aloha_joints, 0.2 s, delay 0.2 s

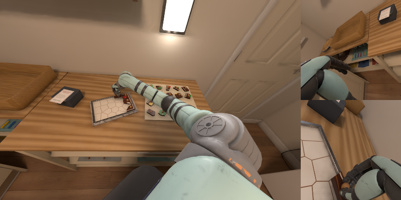R joints 47 36 -22 73 59 -74 33, 643 -264 49, 0 0 -100, 98 17 0, 7, tips 12 28 104, 19 48 105, 5 48 105. L joints -51 93 72 125 111 -76 52, 375 417 302, 0 0 -100, -100 0 0, 81, tips 13 10 103, 18 -89 104, 3 -90 105. Torso joints 234. Base. Head -42 42. Camera 125 -56 578, 46 -50 -73, -67 -74 9
[-0.889, 1.621, 1.261, 2.180, 1.932, -1.334, 0.901, 1.00, 0.013, 0.010, 0.103, 0.018, -0.089, 0.104, 0.003, -0.090, 0.105, 0.819, 0.633, -0.390, 1.276, 1.037, -1.299, 0.571, 0.09, 0.012, 0.028, 0.104, 0.019, 0.048, 0.105, 0.005, 0.048, 0.105, 0.234, 0.000, 0.000, 0.000, -0.737, 0.727]

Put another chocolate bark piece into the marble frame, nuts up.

[-0.889, 1.621, 1.261, 2.180, 1.932, -1.334, 0.901, 1.00, 0.013, 0.010, 0.103, 0.018, -0.089, 0.104, 0.003, -0.090, 0.105, 0.813, 0.627, -0.393, 1.249, 1.027, -1.264, 0.543, 0.00, 0.012, 0.038, 0.101, 0.019, 0.044, 0.104, 0.005, 0.042, 0.103, 0.234, 0.000, 0.000, 0.000, -0.736, 0.727]
